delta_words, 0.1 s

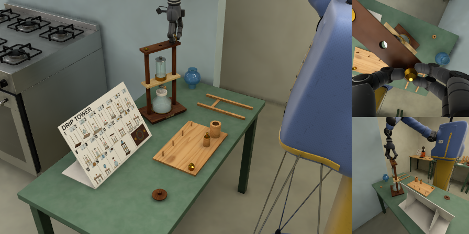R -6 741 1729, 1 100 0, 24 0 97, 15, tips 0 -21 158, 15 17 160, -15 15 159. Base. Camera 1136, 0 57 82, 100 0 0

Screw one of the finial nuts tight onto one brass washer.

R away 1 cw 25 close 15t500507496i500494497m500496498 B500500500
